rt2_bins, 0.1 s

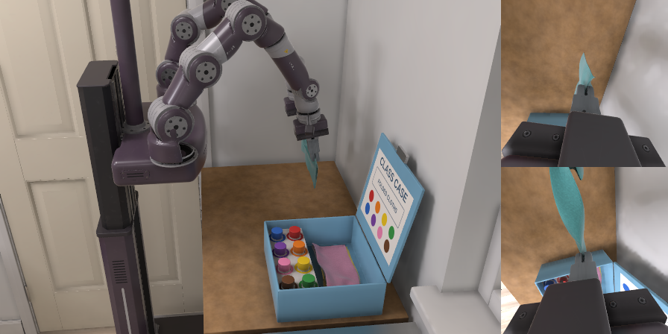R 477 -75 252, 17 -1 -99, 99 0 17, 2. L 476 97 254, 18 0 -98, 98 0 18, 3. Base. Camera 156 -1461 1009, 8 87 -49, 100 -10 -1

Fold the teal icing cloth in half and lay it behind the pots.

0 128 127 128 128 128 128 240 128 127 128 128 128 128 240 128 112 128
